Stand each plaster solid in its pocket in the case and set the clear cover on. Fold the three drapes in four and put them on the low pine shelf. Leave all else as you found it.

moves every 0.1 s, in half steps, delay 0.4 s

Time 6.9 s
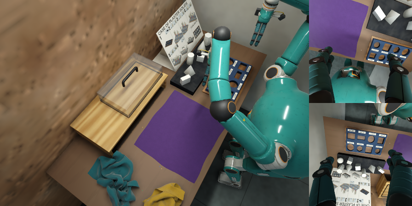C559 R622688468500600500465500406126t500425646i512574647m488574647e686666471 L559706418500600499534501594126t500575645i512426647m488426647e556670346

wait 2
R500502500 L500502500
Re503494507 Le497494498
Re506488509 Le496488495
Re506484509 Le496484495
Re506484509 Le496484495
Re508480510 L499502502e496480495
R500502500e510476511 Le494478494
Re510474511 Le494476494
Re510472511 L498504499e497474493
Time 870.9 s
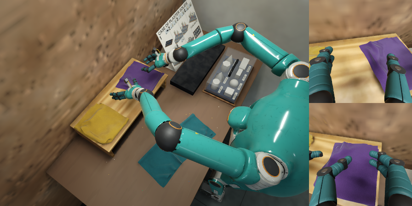C559 R477724451422557525530500595041t500470646i512529646m488529647e593676455 L450726408444557560573500568126t500576646i512426647m488426647e506654313

R489508512 L488508515496496498500t500494500i500511500m500511500e505508526
R490508514499500498500 L486508516496496498500t500495500i500511500m500511500e503512524
R489508512 L485510514t500494500i500511500m500511500e505514523
R487504513 L488506515499498498500t500493500i500511500m500511500e507512522
R489508512501500497500 L487506513496496498500t500492500i500511500m500511500e505514523
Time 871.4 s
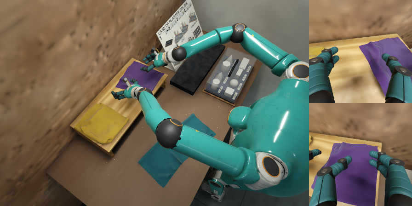C559 R475725453422558524530500595041t500470646i512529646m488529647e592676454 L449727410444558559572499569103t500561646i512441647m488441647e507655316

R489510512 L488512515t500492500i500511500m500511500
R490506514 L486510516499498498500t500491500i500512500m500512500
R490504514499500498500 L485506514499496498500t500491500i500512500m500512500
R489508512 L488508515498496497500t500491500i500513500m500512500e502526518
R488508510 L487510513496496498500t500489500i500512500m500512500e499530513
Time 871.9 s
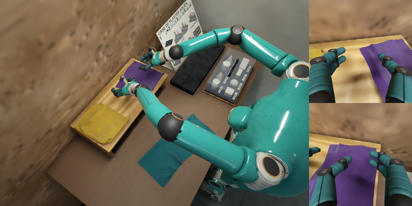C559 R472727456423560524530500595041t500470646i512529646m488529647e589677452 L445730414444561556570500571076t500551646i512458647m488457647e509658323

R487508513499500498500 L487512513t500488499i500506499m500506499e500528514
R487506513 L489512512499498498500t500487499i500505499m500505499e504526517
R486504511 L490510511t500487500m500503500
R487508513 L490512511t500497499i500505499m500504499
R487514513 L492518510t500501500i500500501m500500501
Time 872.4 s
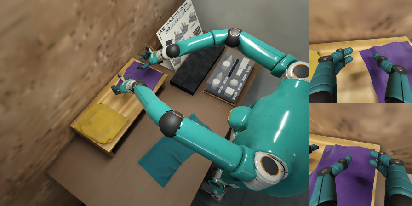C559 R469729459424561523530500596041t500470646i512529646m488529647e586679450 L441732418443563553568500573045t500538646i512475647m488475647e509665328

R485510514 L492516510t500496499i500501500m500502500
R484508512 L491514508t500487497i500506498m500507498
R485508514 L494516509t500497500i500499500m500501500
R486506511 L493514507t500501501m500498500
R489506509 L494512506i500497501m500496501
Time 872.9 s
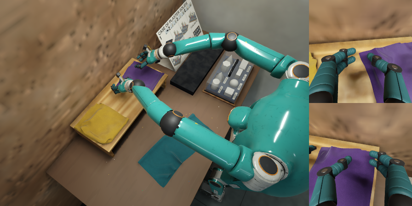C559 R466732463425562523529500596041t500470646i512529646m488529647e583682446 L439736421443564552567500574027t500525645i512481646m488480646e510672332

R494504506
L500502500
hold
hold
hold
